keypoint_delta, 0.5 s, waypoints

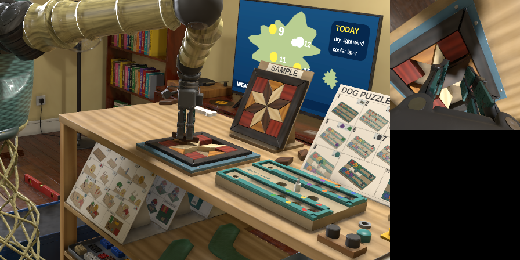R 4 516 1733, 0 100 0, 9 0 100, 37. Base. Camera 1486, 2 28 96, 100 -7 0

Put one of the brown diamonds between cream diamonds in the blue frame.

R499517500501500510499500491 B500500500
